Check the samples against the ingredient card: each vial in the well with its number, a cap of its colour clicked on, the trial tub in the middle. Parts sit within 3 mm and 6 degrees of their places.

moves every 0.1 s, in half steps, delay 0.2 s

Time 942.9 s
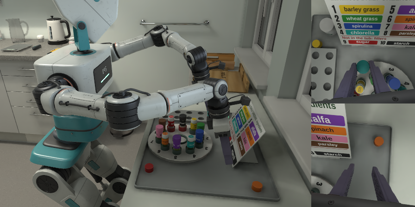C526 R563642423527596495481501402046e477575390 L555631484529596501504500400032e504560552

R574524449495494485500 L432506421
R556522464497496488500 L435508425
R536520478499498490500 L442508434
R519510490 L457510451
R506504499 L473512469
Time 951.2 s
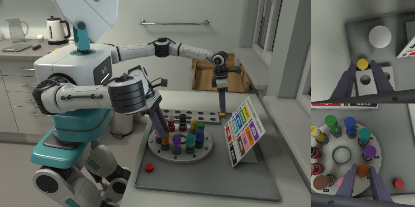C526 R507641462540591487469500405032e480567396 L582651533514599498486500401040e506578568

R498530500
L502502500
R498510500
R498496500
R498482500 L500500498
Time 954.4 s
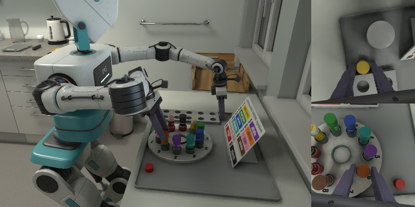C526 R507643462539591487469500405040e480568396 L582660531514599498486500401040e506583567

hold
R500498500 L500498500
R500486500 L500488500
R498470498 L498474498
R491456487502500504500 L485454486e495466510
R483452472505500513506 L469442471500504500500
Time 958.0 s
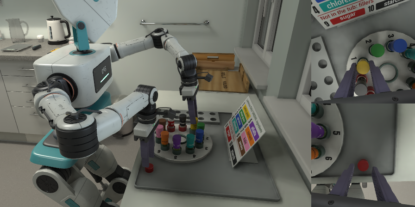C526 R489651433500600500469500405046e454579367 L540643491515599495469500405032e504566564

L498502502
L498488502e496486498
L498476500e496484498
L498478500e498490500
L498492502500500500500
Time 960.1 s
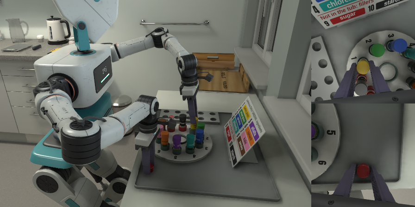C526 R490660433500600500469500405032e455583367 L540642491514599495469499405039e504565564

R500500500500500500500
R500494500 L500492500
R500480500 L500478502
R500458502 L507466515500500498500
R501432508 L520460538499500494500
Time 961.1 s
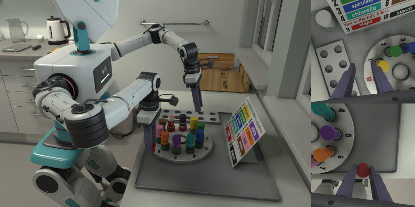C526 R493640441500600500471500404032e459574371 L549633506522597492469499405039e500562576

R538482596500492500500e566482583 L597518550494498483500
R538492596502492498500e558490584 L605522533494498481500
R538498596502492498500e551494588 L609522515496500481500
R538502596502492498500 L607518497496500483500
R540504599502492498500 L600516484495500485500
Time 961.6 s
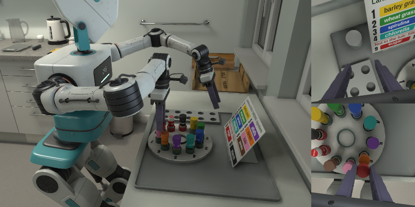C526 R502633466500600500478499402032e477567393 L575638520537592487469499405060e499569584

R539504594502492498500 L582512480495500487500
R535504586500494498500 L560508482497500490500
R527508571500496498500 L536504486
R519512548502496498500 L513500491498500496500
R511510525 L502500496
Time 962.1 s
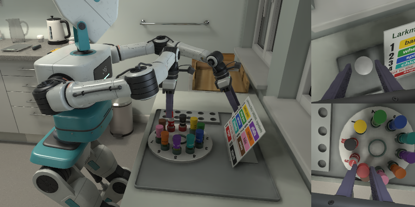C526 R512634492499600499484499401032e488568419 L597642518546587485469500405060e505576572

R505504511
hold
hold
hold
R500510500
R498520500
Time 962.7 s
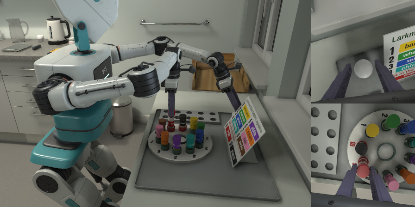C526 R514636497500600500486500401032e489569426 L598642517547587484469499405060e505577571

R498522500
R498520500
R500522500
R500522498
R500522500
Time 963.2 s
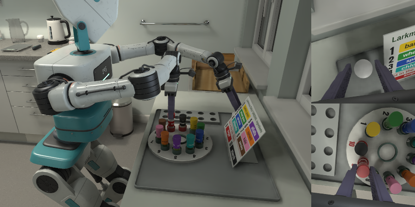C526 R514640497500600500486500401032e489572425 L598642517547587484469499405060e505577571

R500522500
R500528500
R500532498
R498532498
R498522500 L502502502
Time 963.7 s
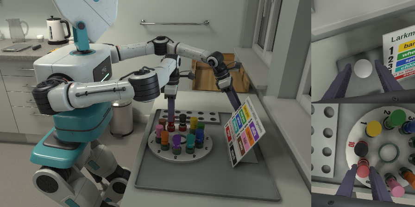C526 R514643497501600501486501401032e489573425 L597641517547587484469499405060e505577571

R500508498 L502500500
R500494498
R498480498 L500500498
R498470500
R500480500
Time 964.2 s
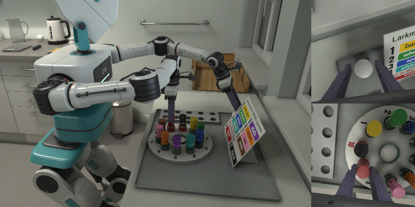C526 R514644497500600500486500401032e489573425 L598642517547587484469499405060e505577571

hold
R500498500
hold
hold
hold
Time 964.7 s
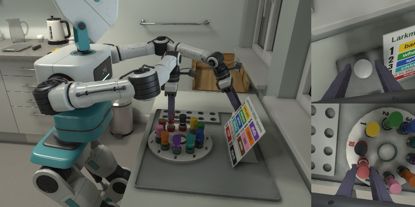C526 R514640497500600500486500401032e489571425 L598642517547587484469499405060e505577571

R500508500 L502522500
R500514500 L504542502
R500518500 L504552500
R500518500 L502550498
R500514500 L500536498
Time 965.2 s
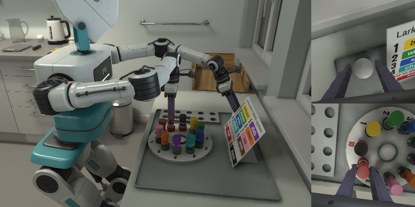C526 R514641497500600500486500401032e489572425 L598648517547587484469499405060e505579571

L500520500
R500502500 L500508500
hold
hold
R500500500500500500510 L500500500500500500488
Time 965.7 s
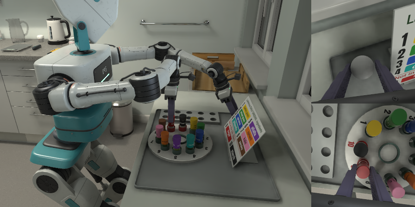C526 R514644497500600500486500401032e490574425 L598655517547587484469499405060e506583570

R500500500500500500508
hold
hold
hold
hold
R500498500 L500496500
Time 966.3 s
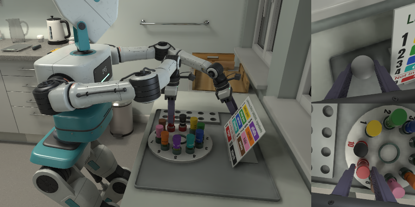C526 R514644497500600500486500401040e490574425 L598655517547587484469499405053e506583570

R500488500 L500484500
R500474498 L500466500e500478500
R497452486e493468489 L500438502e500464502
R495438469 L498414500
R490440445 L494400499
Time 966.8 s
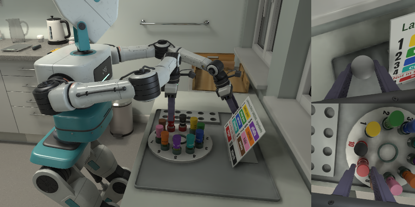C526 R514640496500600500486500401040e489572425 L598650517547587484469499405053e506581570

R486454420 L482402496
R485470406 L455422491502496500500
R482484402 L425446484500494500500
R482494402 L408474478500494500500
R484498400 L398494473500494502500
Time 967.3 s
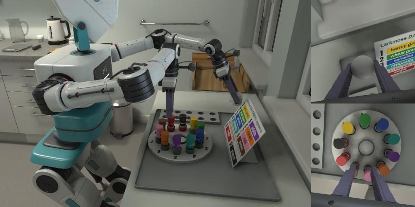C526 R511627477501600501486501401040e484565409 L591626515548587485471500404053e503568573

R484502400 L395504465500494502500e482472522
R482504400 L396506459500494502500
R482504400e443508428 L398508455500494502500
R484502402e440504436 L403510450500494502500
R485502410 L405510444500494502500
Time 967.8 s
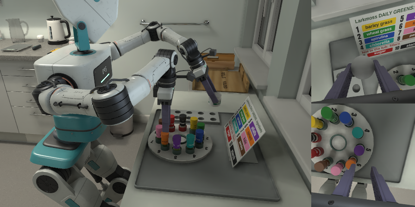C526 R506627449501600501486501401040e472568385 L563624506549586488476500403053e497560582

R486502420 L408508440500494502500
R490500439 L410508437500494502500
R494500459 L414512433500494502500
R498500480 L421524432500494500500
L429538432500494500500e511494413
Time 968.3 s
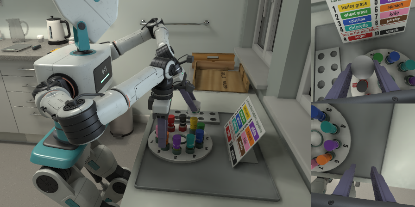C526 R503627428500600501486501401040e457571370 L538626490549587491482500402053e499555572

L447558448
R500500500 L469572469
L487564487
L496546496
R500500500 L498524500
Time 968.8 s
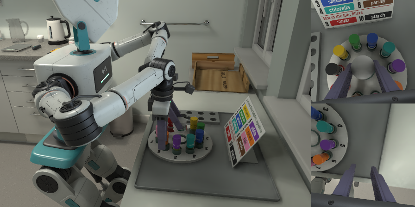C526 R502627426500600500486500401040e455571369 L523641477549587493486500401053e502556552

hold
L500500500
hold
L500502500
L502510500
L504518500
L504520500
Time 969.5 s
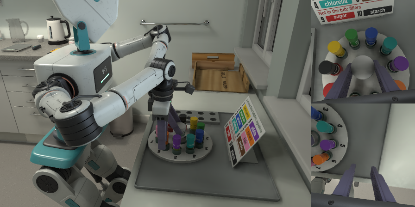C526 R503627426500600500486500401040e455571369 L523645476549587493486500401053e504560550

L502516500
L500512500
L500510500
L500508498
L498506500500500500510
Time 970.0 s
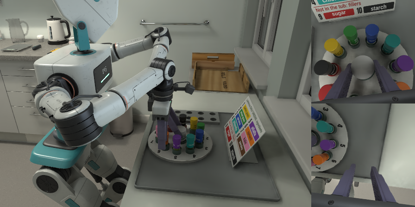C526 R502627426500600500486500401040e455571369 L524650476549587493486500401053e504562549

L498504500500500500509
hold
hold
hold
hold
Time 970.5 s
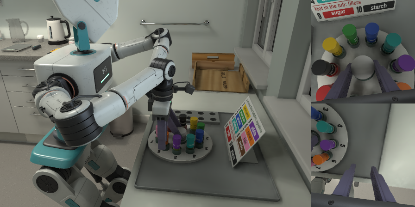C526 R503627426500600500486500401040e455571369 L524651476550587493486500401053e505563549

L500496500
L500488500
L500474502
L501450508
L500432516
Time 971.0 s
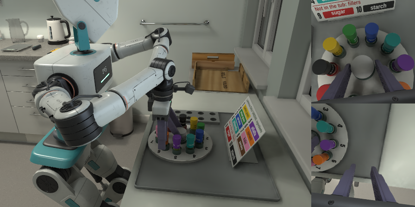C526 R503627426500600500486500401040e455571369 L524650476549587493486500401062e504562549

L500426536500498502500
L498430558502498504500
L496446576502500504500e473468584
L497464588
L496478594502500504500
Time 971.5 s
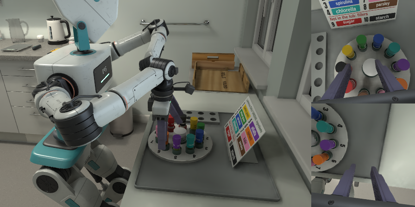C526 R502627426500600500486500401040e455571369 L523633484548587493486500401062e501553561

L496490598
L496496598502500504500
L496498598502498504500
L497498590502498504500
L496498578e448520571
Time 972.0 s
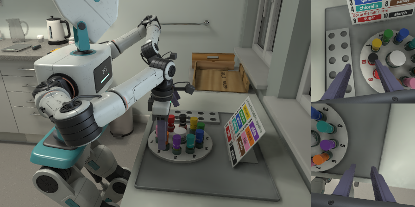C526 R503627426500600500486500401040e455571369 L522627510545589493485499401062e491554589

L498498558502500502500
L498500540
L500500520
hold
hold
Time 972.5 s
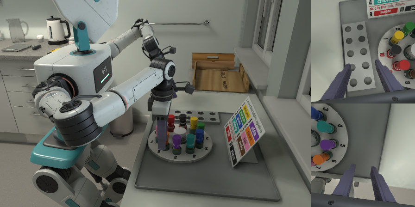C526 R502627426500600500486500401040e455571369 L521626529543590493486499401062e479560607

L500500500
hold
hold
hold
hold
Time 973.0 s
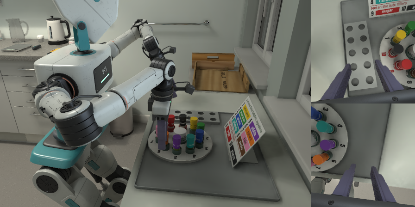C526 R502627426500600500486500401040e455571369 L521626530543590493486499401062e478560608

hold
hold
hold
hold
hold
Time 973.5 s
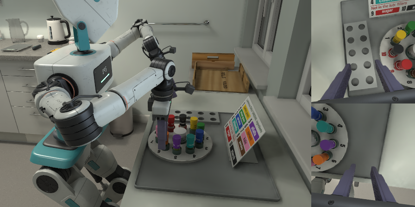C526 R502627426500600500486500401040e455571369 L521626530543590493486500401062e478560608

done
